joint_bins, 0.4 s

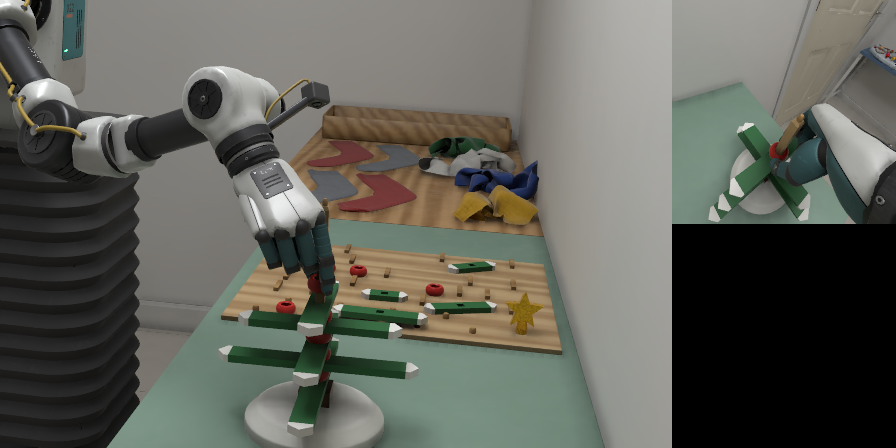R joints 48 37 62 15 -71 48, 614 -585 179, 29 18 -94, 52 -85 0, 12, tips 16 28 124, 15 66 126, 6 44 63, -10 42 56, -22 41 51. Torso joints 304. Base. Camera 758 -1550 513, -13 95 -27, 99 15 5

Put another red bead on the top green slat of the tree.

126 127 125 128 132 128 0 128 128 128 128 128 128 128 128 128 128 128 128 128 128 128 128 128 128 128
